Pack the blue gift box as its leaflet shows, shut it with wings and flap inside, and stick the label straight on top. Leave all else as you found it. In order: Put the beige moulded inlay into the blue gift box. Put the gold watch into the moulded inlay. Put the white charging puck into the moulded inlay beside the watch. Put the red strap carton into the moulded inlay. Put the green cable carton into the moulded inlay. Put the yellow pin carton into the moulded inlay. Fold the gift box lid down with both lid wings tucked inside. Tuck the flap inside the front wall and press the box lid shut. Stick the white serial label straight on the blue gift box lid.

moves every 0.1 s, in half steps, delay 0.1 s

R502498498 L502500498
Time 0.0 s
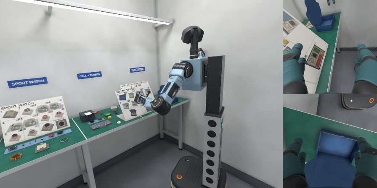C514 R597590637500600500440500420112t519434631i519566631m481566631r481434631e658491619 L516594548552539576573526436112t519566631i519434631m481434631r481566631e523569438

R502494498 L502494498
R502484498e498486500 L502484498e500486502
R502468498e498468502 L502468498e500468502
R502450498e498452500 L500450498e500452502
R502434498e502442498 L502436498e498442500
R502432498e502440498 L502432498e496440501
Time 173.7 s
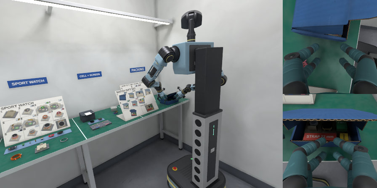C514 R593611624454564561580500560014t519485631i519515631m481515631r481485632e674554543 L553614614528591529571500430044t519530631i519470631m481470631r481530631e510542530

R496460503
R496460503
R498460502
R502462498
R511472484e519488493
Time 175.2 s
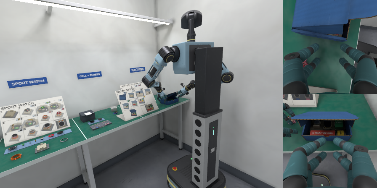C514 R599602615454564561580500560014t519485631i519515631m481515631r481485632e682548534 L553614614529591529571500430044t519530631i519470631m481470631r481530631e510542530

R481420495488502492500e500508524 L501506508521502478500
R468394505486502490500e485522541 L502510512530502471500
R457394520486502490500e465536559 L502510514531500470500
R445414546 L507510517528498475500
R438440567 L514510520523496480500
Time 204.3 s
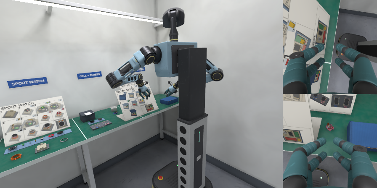C514 R549591586446567551569501572014t519485631i519515631m481515631r481485631e647539521 L493584549529591530573500431023t519520631i519480631m481481631r481520631e443528468

B503562518
B503557516
B502550515
B502543513
B502534510
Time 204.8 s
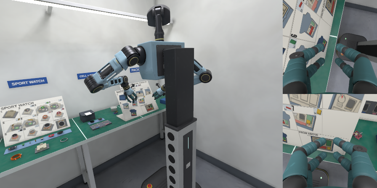C514 R522590571443567548565500576014t519485631i519515631m481515631r481485631e621539511 L468584531527591531576500435023t519520631i519480631m481481631r481520631e421528446

B502524507
B501513504
hold
hold
hold
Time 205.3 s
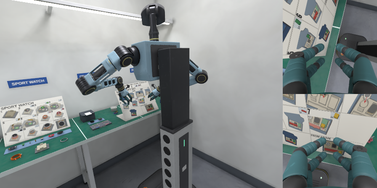C514 R516591567443567548564501577014t519485631i519515631m481515631r481485631e615539508 L463584527527591531577500436023t519520631i519480631m481481631r481520631e416528441

hold
hold
L462508490504498513500
L428514484511498529500
L401520478515496542500
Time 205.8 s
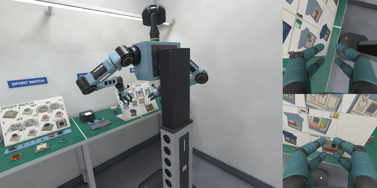C514 R516591567443567548564501577014t519485631i519515631m481515631r481485631e615539508 L458585526521592533577505437023t519520631i519480631m481481631r481520631e415527439

L390522476516496546500
L388522476516496548500
L387524477516496548500
L387524477516496548500
L387524477516494548500
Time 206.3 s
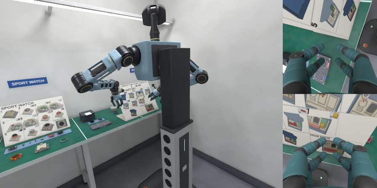C514 R516590567443567548564501577014t519485631i519515631m481515631r481485631e615539508 L435590523491589544572537441024t519520631i519480631m481480631r481520631e414522428

L387524481516494548500
L386524485516496548500
L381522490516498546500
L373524493517500542500e502494488
L368522500519502537500
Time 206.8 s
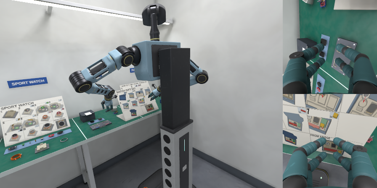C514 R516590567443567548564501577014t519485631i519515631m481515631r481485631e615539508 L410594521464576554558563449024t519520631i519480631m481480631r481520631e416521423

L365522505518506533500
L364522509519506531500
L365524515519506531500
L374534525520506533500
L390542535517508532500
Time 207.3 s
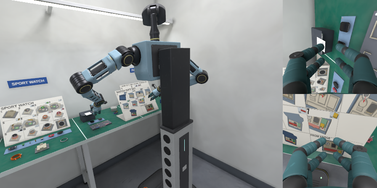C514 R516590567443567548564501577014t519485631i519515631m481515631r481485631e615539508 L379600525450556566538583458024t519520631i519480631m481480631r481520631e417525425

L429538526512506522500
L466524514
hold
hold
hold
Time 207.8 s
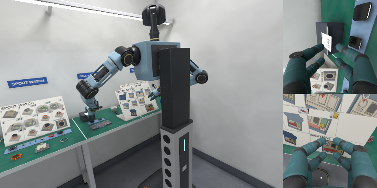C514 R516590567443567548564501577014t519485631i519515631m481515631r481485631e615539508 L373603528448550569531587460024t519520631i519480631m481480631r481520631e420532430

hold
hold
hold
L502500502
hold
hold
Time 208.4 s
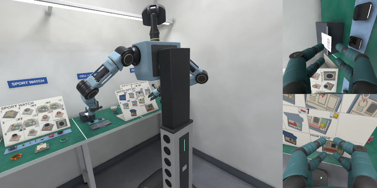C514 R516590567443567548564501577014t519485631i519515631m481515631r481485631e615539508 L373604528447550569531587460024t519520631i519480631m481480631r481520631e421533430

L502498500
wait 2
L488514524
L476528549
L471532556
L475526545
L484514527
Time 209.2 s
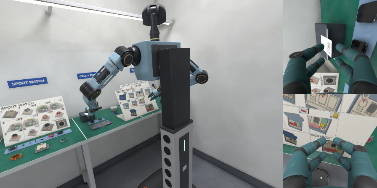C514 R516591567443567548564501577014t519485631i519515631m481515631r481485631e615539508 L369608536448550569531587460024t519520631i519480631m481480631r481520631e423537440

hold
hold
hold
hold
hold
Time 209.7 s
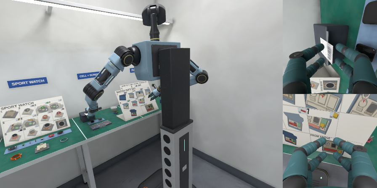C514 R516590567443567548564501577014t519485631i519515631m481515631r481485631e615539508 L368609537448550569531587460024t519520631i519480631m481480631r481520631e423538442

Lt500495500i500505500m500505500r500495500
hold
Lt500495500r500495500
Lt500495500i500505500m500505500r500495500
Lt500495500i500505500m500505500r500495500
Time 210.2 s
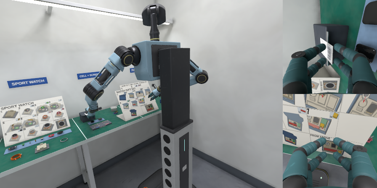C514 R516590567443567548564501577014t519485631i519515631m481515631r481485631e615539508 L368609537448550569531587460014t519515631i519485631m481485631r481516631e423538442

Lt500495500i500505500r500495500
Lt500495500i500505500m500505500r500495500
Lt500495500i500505500m500505500r500495500
Lt500495500i500505500m500505500r500495500
Lt500496500i500505500m500505500r500495500
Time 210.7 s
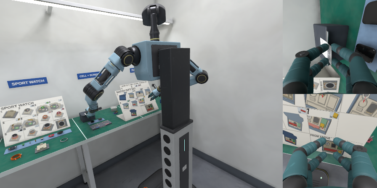C514 R516590567443567548564501577014t519485631i519515631m481515631r481485631e615539508 L368609537448550569531587460000t519507631i519491631m481492631r481508631e423538442

Lt500498499i500503499m500503499r500497499
Lt500495497i500508496m500508496r500493496
L500500500t500492495i500513493m500512493r500488493
hold
hold
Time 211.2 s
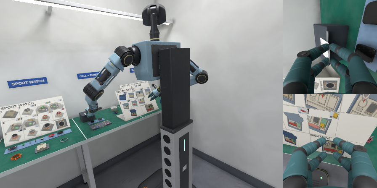C514 R516591567443567548564501577014t519485631i519515631m481515631r481485631e615539508 L367609537447550569531587460000t519506630i519493631m481493630r481506630e423538442

Lr500490495
hold
hold
R493504532502498502500 L504486497
R486508561503496504500 L505474495e479476485
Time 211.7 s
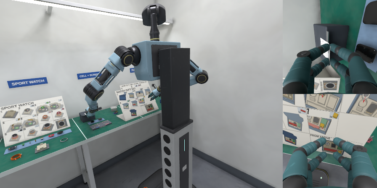C514 R516591568442567548564501577014t519485631i519515631m481515631r481485631e615539509 L367609537447550569531587461000t519505630i519493631m481493630r481506630e423538442

R486508561503496504500 L509462490
R495504539 L510450486500498502500
L523428478500494500500
L537406467500490498500
L549386479499488496500
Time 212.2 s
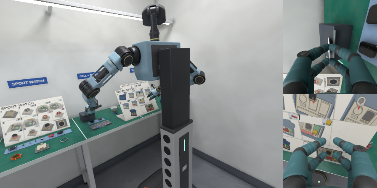C514 R514592576441565547563501578014t519485631i519515631m481515631r481485631e614541517 L370598534445550567532587461000t519505630i519493631m481493630r481506630e417530434

L554378497497488496500
L556372517497488496500e475446486
L555370527497486496500e478454500
L556368533498486498500
L556368531498486498500
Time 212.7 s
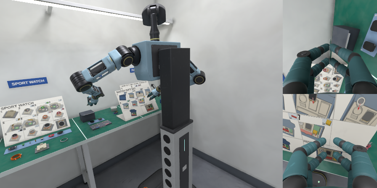C514 R514592576441565547563501578014t519485631i519515631m481515631r481485631e614541517 L380575535441552562537585463000t519505630i519493631m481494630r481506630e413519430

L554368531498486498500
L554368531497486496500
L554368533499486496500
L550374532500488498500e486482559
L539406524500492498500e490486546
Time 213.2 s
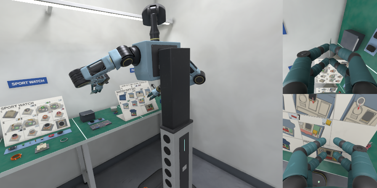C514 R514592576441565547563501578014t519485631i519515631m481515631r481485631e614541517 L392547542436555555543584466000t519505630i519493631m481494630r481506630e410516437

hold
hold
hold
hold
hold
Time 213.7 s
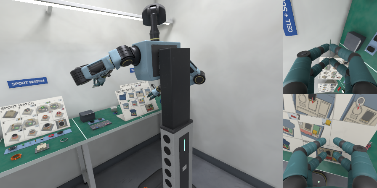C514 R514592576441565547563501578014t519485631i519515631m481515631r481485631e614541517 L394540544436555553544583466000t519505630i519493631m481494630r481506630e409515441

hold
hold
B501495494
L502498498 B502486482
B503476469
B505466457
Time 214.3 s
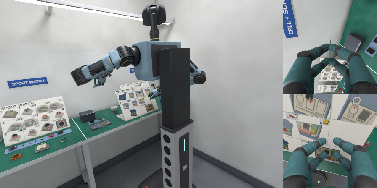C514 R521591580443565550566500575014t519485631i519515631m481515631r481485631e620541517 L400541553439555556542583465000t519505630i519493631m481494630r481506630e412515450

B506458447
B506450437
B506445430
B506440424
Lt500494498i500512494m500511495r500491496 B506438421
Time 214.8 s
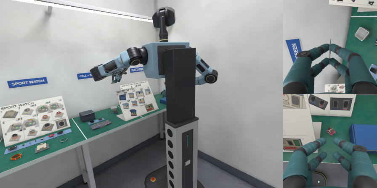C514 R568592598456565562582501558014t519485631i519515631m481515631r481485631e648541513 L444540599453555569533583456000t519505630i519493631m481494630r481506630e430515496

B506437420
B506439422
B506441425
B506446431
B506452439
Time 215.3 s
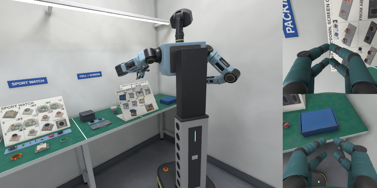C514 R622592603473565571594501535014t519485631i519515631m481515631r481485631e680541499 L502540636471555578520583449000t519505630i519493631m481494630r481506630e466515543

B505459448
B504468459
B503478472
B502488485
hold
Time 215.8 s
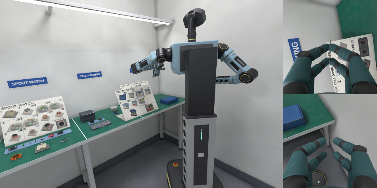C514 R655592599484565574598501520014t519485631i519515631m481515631r481485631e693541490 L542540650484555582512583446000t519505630i519493631m481494630r481506630e487515561

hold
hold
hold
hold
L532528495491492493500
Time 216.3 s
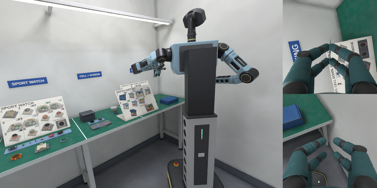C514 R654592599484565574598501520014t519485631i519515631m481515631r481485631e693541490 L541540651484555582512583446000t519505630i519493631m481494630r481506630e487515562

L555556489482482487500
L575582485474474480500
L583590486472472478500
L587590485472472478500
L586592483472472478500e588544540
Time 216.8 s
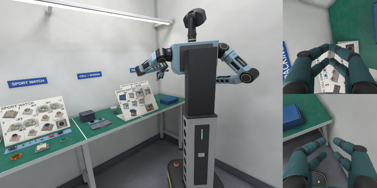C514 R654592600484565574598501520014t519485631i519515631m481515631r481485631e693541490 L552553649480568571528573438000t519505630i519493631m481494630r481506630e501524570

L586592481472472476500
L584592484474472478500
L585594486484476491500
L583598486497480507500
L583602486510486521500
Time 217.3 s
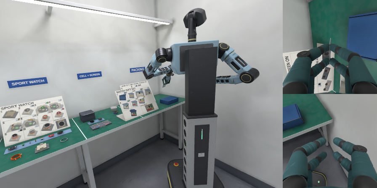C514 R654592599484565574598501520014t519485631i519515631m481515631r481485631e693541490 L571575645475581554549558435000t519505630i519493631m481494630r481506630e520532575

L583604486517488530500i500513493r500492496
L583606486522490533500
L579598487522492533500e648518489
L557568490518496523500
L531534493
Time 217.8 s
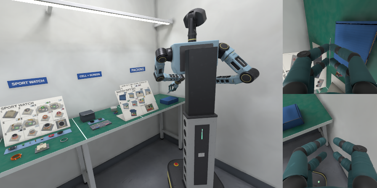C514 R654592599484565574598501520014t519485631i519515631m481515631r481485631e693541490 L586594643457568559541573446000t519505630i519493630m481494630r481506630e547538574

hold
hold
L496500499
hold
hold
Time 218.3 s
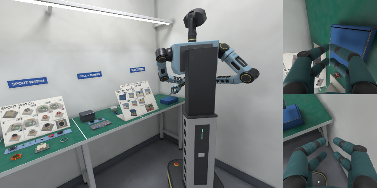C514 R654592599484565574598501520014t519485631i519515631m481515631r481485631e693541490 L588597643454564561539576448000t519505630i519493630m481494630r481506630e550538573

hold
L496498499
hold
hold
hold
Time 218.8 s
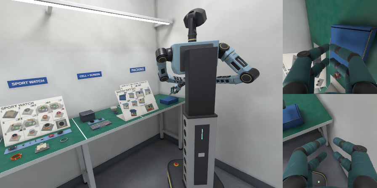C514 R654592599484565574598501520014t519485631i519515631m481515631r481485631e693541490 L588597643455565561539576448000t519505630i519493630m481494630r481506630e549538573

hold
L466522481
L439544466500498502500
L435556466500498500500
L458554477498498498500
L484546489493500495500
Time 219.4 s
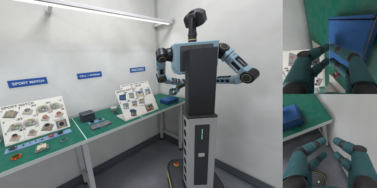C514 R654592599484565574598501520014t519485631i519515631m481515631r481485631e693541490 L580604639454565561539576448000t519505630i519493630m481494630r481506630e542541571

L499538492488500492500
L503530493481500485500
L501524494474500480500
L499516496467500475500
L496510499465500471500e476488512
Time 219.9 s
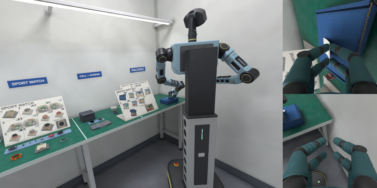C514 R655592599484565574598501520014t519485631i519515631m481515631r481485631e693541490 L580611638459574553544567440000t519505630i519493630m481494630r481506630e541542570

L496504503462500470500
L494502503462500468500
L494500503460500468500
L494498503460500468500
L494498503460500468500
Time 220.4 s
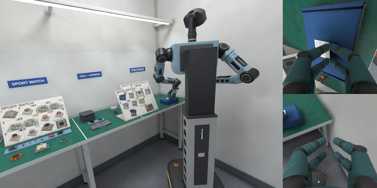C514 R654592599484565574598501520014t519485631i519515631m481515631r481485631e693541490 L580612638476592530555538426000t519505630i519494630m481494630r481506630e537539573

L495496505460500468500
L495498505462500468500
L497498505462500470500
L497504505465500471500
L496506503467500473500
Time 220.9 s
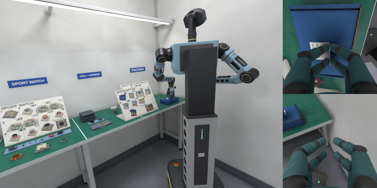C514 R654592599484565574598501520014t519485631i519515631m481515631r481485631e693541490 L579613639499600501560501420000t519505631i519494630m481494630r481506630e540535576

L498508500477500482500
hold
hold
hold
L499506496500500500500
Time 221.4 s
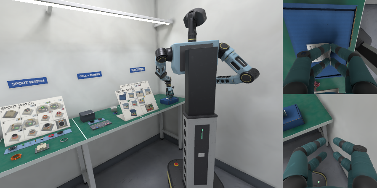C514 R654592599484565574598501520014t519485631i519515631m481515631r481485631e693541490 L579613639507599490560488421000t519505631i519494630m481494630r481506630e546531579

hold
hold
hold
Lt500503499i500499500m500499500r500502500
Li500499500m500499500
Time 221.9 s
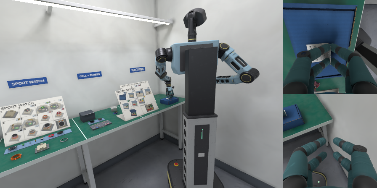C514 R654592599484565574598501520014t519485631i519515631m481515631r481485631e693541490 L579613639507599490559488421000t519506631i519494630m481494630r481507630e545532579

Lt500503499i500500501m500500501r500502500
Lt500503499i500501500m500501500r500502500
Lt500505500i500501500r500502500
Lt500506501r500502499
Lt501509503r500502500
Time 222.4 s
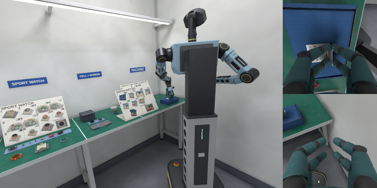C514 R654592599484565574598501520014t519485631i519515631m481515631r481485631e693541490 L579614639507599490560488421002t519512630i519494630m481494630r481511630e545532579

Lt501509503r500502500
hold
Lt500506501r500504501
Lt499505500
Lt499504499r500503500
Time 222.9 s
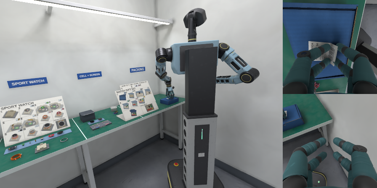C514 R654592599484565574598501520014t519485631i519515631m481515631r481485631e693541490 L579614639507599490560488421012t519522633i519494630m481494630r481515631e545532579

L500498498t498503499
Lt499503499r500502500
Lt499505500r500503500
Lt501507500
Lt501508500r500503500
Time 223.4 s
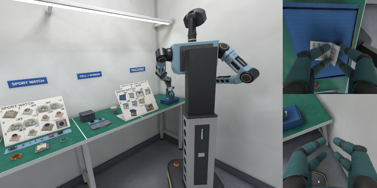C514 R654592599484565574598501520014t519485631i519515631m481515631r481485631e693541490 L579614639507599490560488421019t518529632i519494630m481494630r481519631e545532579

Lt501507500r500503500
Lt500506500r500504500
Lt500504500r500504500
Lr500505501
Lr500506501
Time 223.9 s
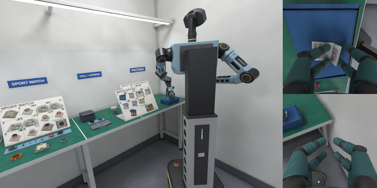C514 R654592599484565574598501520014t519485631i519515631m481515631r481485631e693541490 L579614639507599490560488421027t518537632i519494630m481495630r481523631e545532579

L499494496r500506501
L501488494r500505500
L508486485r500504500
L516490473
L518500473r500503499
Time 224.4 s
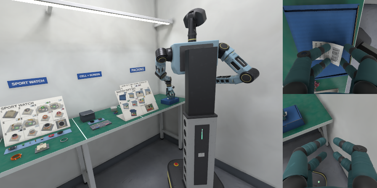C514 R654592599484565574598501520014t519485631i519515631m481515631r481485631e693541490 L580612637507599491560488420027t518537632i519494630m481495630r481529631e543534578

L511510480
L504512489
L501508496r500503500
L498496500r500505500
L494482503
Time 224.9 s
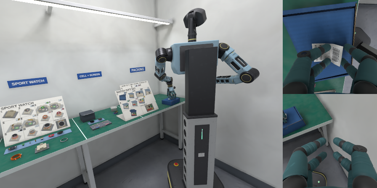C514 R654592599484565574598501520014t519485631i519515631m481515631r481485631e693541490 L582614635507599491560488421027t518537632i519495630m481495629r481530631e543535577

L481476519505498503500r500505500
L464480541510498509500t500502500r500506500
L454492554514500510500
L453502557516500511500r500504500
L465512542514500510500
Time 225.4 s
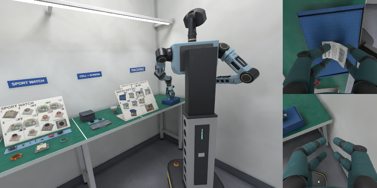C514 R654592599484565574598501520014t519485631i519515631m481515631r481485631e693541490 L576611643503600496560496420028t518539632i519494630m481495630r481538631e544531579

L480518524
L491516508
L496512501t500501499r500501501
L498500500
L498486498t500502499
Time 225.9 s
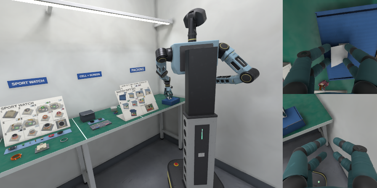C514 R654592599484565574598501520014t519485631i519515631m481515631r481485631e693541490 L573614646500600500561500420030t519540631i519494630m481495630r481540631e548529581

L491484485t500502499
L482488467t500501500
L479500461t500500501
L485512470t500498502
L493514485
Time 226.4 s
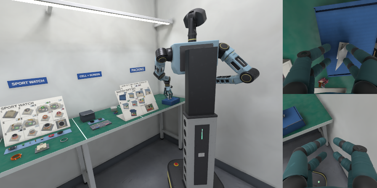C514 R654592599484565574598501520014t519485631i519515631m481515631r481485631e693541490 L571612643500600501561501420031t519541631i519494630m481495630r481540631e538535577

L499510494
L499498496
L500488498t500500499e489494504
L498486498t500502498r500501499
L498488498r500502499
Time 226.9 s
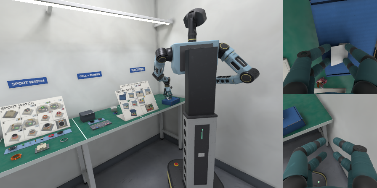C514 R654592599484565574598501520014t519485631i519515631m481515631r481485631e693541490 L571613642500600500561500420029t519539632i519494630m481495630r481539631e536534577

Lt500502498
Lt500501499
Lt500500501
Lt500498502r500499500
L501490494502500502500t500499501
